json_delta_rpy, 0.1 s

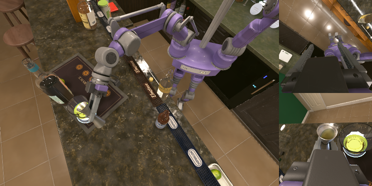R 764 -479 1214, 82 -7 -57, -41 -76 -50, 23. L 348 204 1395, 0 0 -100, 0 -100 0, 80. Camera 871 -255 1734, -45 -12 -89, -29 96 2

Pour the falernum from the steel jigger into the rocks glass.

{"right": {"position": {"x": -0.4, "y": -1.3, "z": 1.5}, "rotation": {"roll": 3.8, "pitch": -1.1, "yaw": -0.1}, "grip": 0.00}}
